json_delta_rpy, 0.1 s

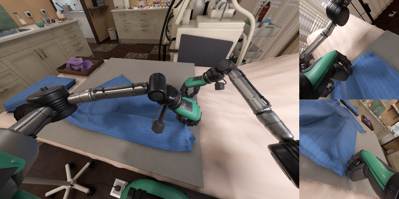R 613 -61 799, 1 4 -100, 15 99 4, 6, tips 15 38 123, 21 59 125, 4 59 125, -13 54 122, -27 56 109. L 412 -44 846, 21 -3 -98, -2 100 -3, 1, tips 15 -43 122, 21 -59 125, 4 -60 125, -13 -56 121, -28 -59 109. Base. Head 15 35. Camera 178 23 1214, 65 21 -73, 25 -97 -6

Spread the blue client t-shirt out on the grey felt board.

{"right": {"grip": 0.11}, "left": {"position": {"x": -2.1, "y": -0.4, "z": 0.0}, "grip": 0.00, "thumb": {"thumb_x": 0.8, "thumb_y": 1.2, "thumb_z": 0.3}, "ring": {"ring_x": 0.0, "ring_y": 1.4, "ring_z": 0.0}, "little": {"little_x": 0.0, "little_y": 0.9, "little_z": 0.0}}}
